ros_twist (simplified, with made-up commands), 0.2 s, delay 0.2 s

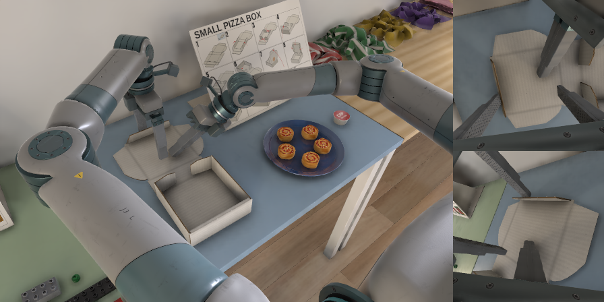R 697 92 759, 26 68 -69, 23 -74 -64, 0. L 739 136 790, -3 0 -100, -100 -1 3, 125. Base. Camera 71 332 1421, 59 -39 -71, -54 -84 1

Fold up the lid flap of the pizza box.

right_twist: {linear: {x: 0.000, y: 0.000, z: 0.000}, angular: {x: 0.00, y: 0.00, z: 0.00}}
right_gripper: {position: 0.000}
left_twist: {linear: {x: 0.078, y: 0.000, z: 0.042}, angular: {x: 0.01, y: 0.01, z: 0.00}}
left_gripper: {position: 0.128}
cmd_vel: {linear: {x: 0.000, y: 0.000}, angular: {z: 0.00}}
